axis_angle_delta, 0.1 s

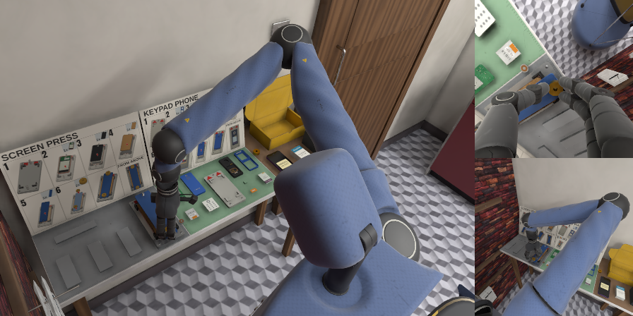R 586 -18 64, 0 0 -100, -73 69 0, 17, tips 0 -20 176, 15 18 177, -15 20 178. Base. Camera -37 348 1057, 51 -52 -69, -64 -76 9

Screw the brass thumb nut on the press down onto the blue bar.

position: -0.1 0.0 0.1; rotation: -0.02 0.00 -1.00 24.5; gripper: 0.2; thumb: 0.0 1.3 -0.5; index: 0.0 -0.9 -0.3; middle: 0.0 -1.0 -0.3
base: 0.0 0.0 0.0
